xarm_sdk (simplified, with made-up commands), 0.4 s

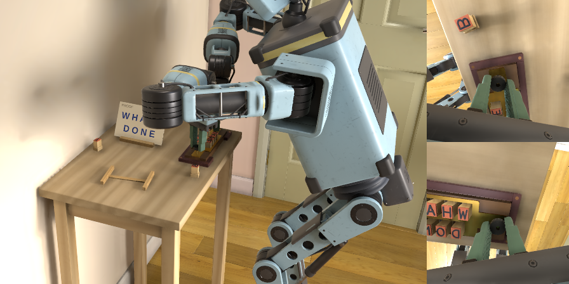R 347 -38 39, 1 -1 -100, 36 -93 1, 23. L 349 142 52, 0 0 -100, 90 -43 0, 23. Base. Camera -129 1587 863, 25 -85 -46, -95 -31 5
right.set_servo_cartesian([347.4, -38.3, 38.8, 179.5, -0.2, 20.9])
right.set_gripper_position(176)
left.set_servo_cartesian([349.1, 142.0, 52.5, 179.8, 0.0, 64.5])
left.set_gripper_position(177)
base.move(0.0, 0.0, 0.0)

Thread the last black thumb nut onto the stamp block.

right.set_servo_cartesian([348.3, -37.4, 35.8, 179.7, -0.2, 20.8])
right.set_gripper_position(146)
left.set_servo_cartesian([349.7, 142.9, 43.4, 179.8, 0.0, 64.5])
left.set_gripper_position(139)
base.move(-0.1, 0.0, 0.0)
